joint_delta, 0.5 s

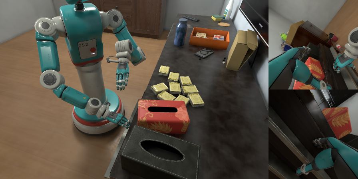R joints 61 18 -80 63 -44 -5 96, 458 32 418, 34 33 -88, 63 62 47, 63, tips 10 -8 81, 14 68 83, 3 69 83, -8 70 80, -19 69 68. L joints 41 26 -26 134 25 -80 16, 403 52 608, 31 -13 -94, -81 48 -33, 63, tips 10 16 77, 14 -78 77, 2 -79 77, -8 -79 75, -18 -76 62. Torso joints 18. Camera 882 -124 1022, -68 34 -65, 45 89 0

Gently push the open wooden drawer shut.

R500445539421484536489500t500500500i498512494m497512497r498506498 L500500500499500501500500t500500500i500500499m500500500r500500500l500500499
